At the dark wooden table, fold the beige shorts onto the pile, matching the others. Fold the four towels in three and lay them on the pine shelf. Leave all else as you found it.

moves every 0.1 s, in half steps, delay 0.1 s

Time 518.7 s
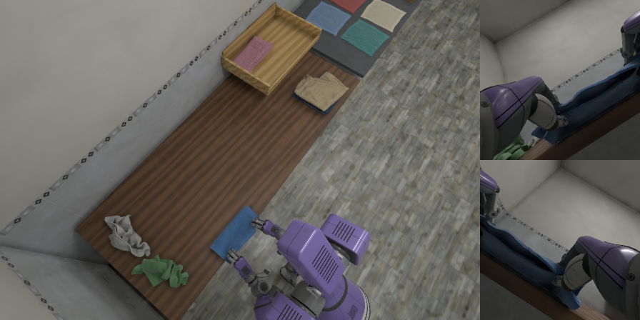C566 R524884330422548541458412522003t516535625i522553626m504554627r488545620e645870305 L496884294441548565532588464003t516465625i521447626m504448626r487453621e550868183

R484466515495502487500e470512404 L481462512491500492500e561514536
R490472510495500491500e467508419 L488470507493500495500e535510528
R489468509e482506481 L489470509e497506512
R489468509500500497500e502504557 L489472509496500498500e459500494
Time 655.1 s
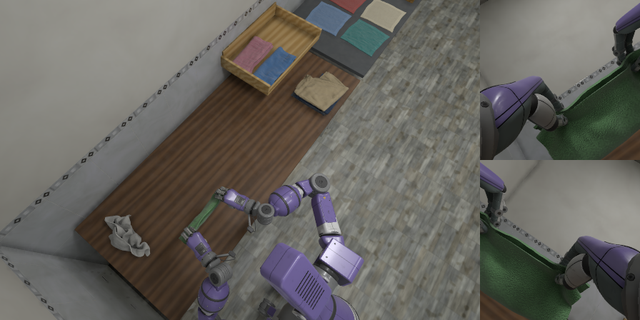C566 R481803341436570533439428533003t512542623i517559627m503560625r487553620e591804356 L454803305452569554546572449003t516463625i521446627m505445624r488446620e472840215

hold
hold
hold
hold
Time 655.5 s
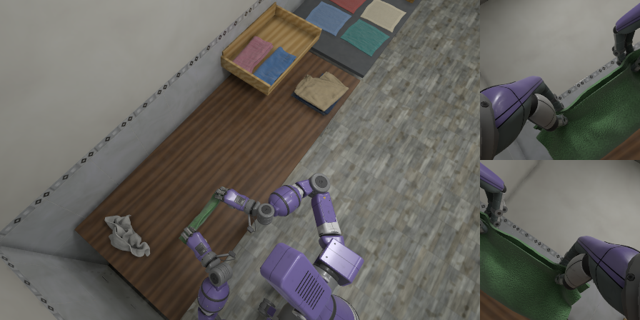C566 R481803341436570533439428533003t512542623i517559627m503560625r487553620e591804356 L454803305452569554546572449003t516463625i521446627m505445624r488446620e472840215

hold
hold
B500499500
B501497500
B501495500
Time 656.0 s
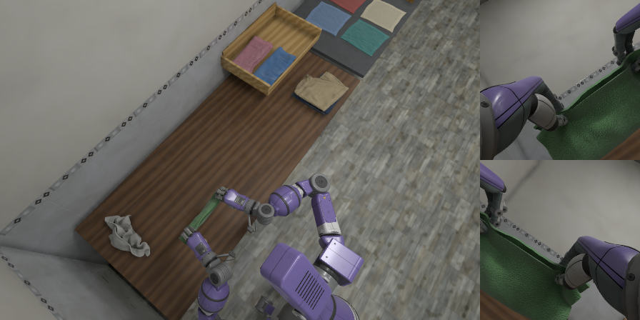C566 R481803341436570533439428533003t512542623i517559627m503560625r487553620e591804356 L454803305452569554546572449003t516463625i521446627m505445624r488446620e472840215

B501494500
B501492500
B502490500
B502489500
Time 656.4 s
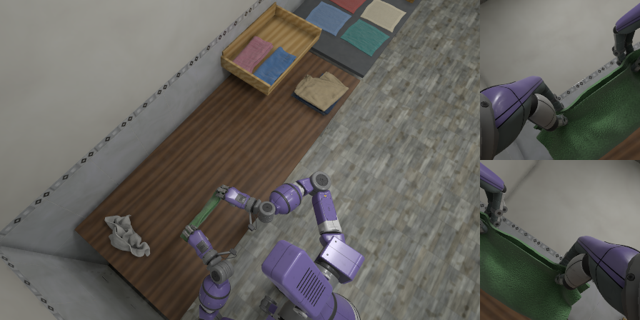C566 R483803344436570533439428533003t512542623i517559627m503560625r487553620e592804359 L455803308452569554546572449003t516463625i521446627m505445624r488446620e474840217

B502488500
B503486500
B503484500
B503483500
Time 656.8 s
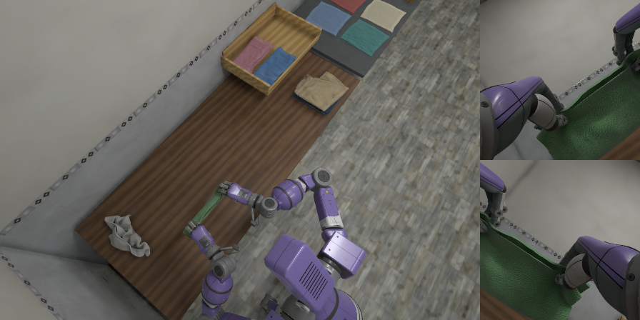C566 R485803349436570533439428533003t512542623i517559627m503560625r487553620e595804364 L457803313452569554546572449003t516463625i521446627m505445624r488446620e476840222

B503481500
B503480500
B504478501
B504477501
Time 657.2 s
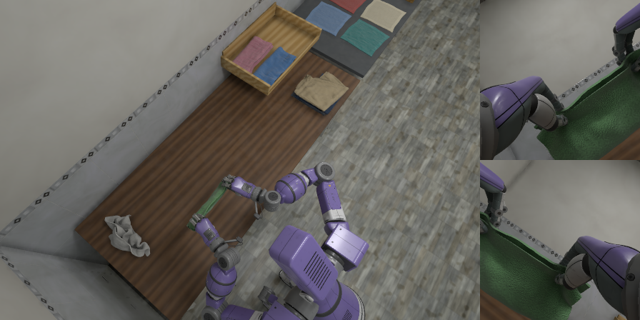C566 R489803356436570533439428533003t512542623i517559627m503560625r487553620e599804371 L461803320452569554546572449003t516463625i521446627m505445624r488446620e480840229

B504476500
B504475500
B505473500
B505472500
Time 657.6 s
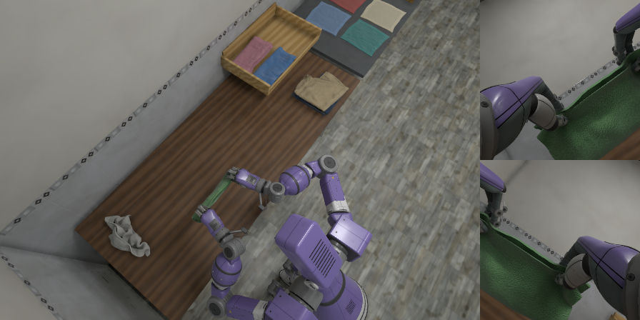C566 R494803365436570533438428533003t512542623i517559627m503560625r487553620e604804380 L467803329452569554546572449003t516463625i521446627m505445624r488446620e485840239

B505470500
B505469500
B505469500
B505468500
